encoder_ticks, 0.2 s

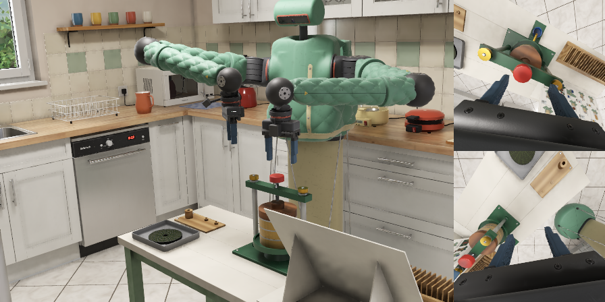R joints 109 36 -109 109 102 -78 126, 734 -87 360, 1 0 -100, -84 -55 -1, 58. L joints 88 34 -84 86 88 -94 -140, 888 143 342, 0 0 -100, 22 98 0, 76. Torso joints 742. Base. Camera 2415 626 762, -89 -39 -24, -39 92 -5
3290,2457,809,3285,3203,1163,3480,58,3051,2435,1091,3032,3045,975,451,76,742,0,0,2048

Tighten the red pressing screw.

3289,2457,808,3284,3203,1163,3479,58,3062,2466,1100,3036,3054,958,469,80,743,0,0,2048
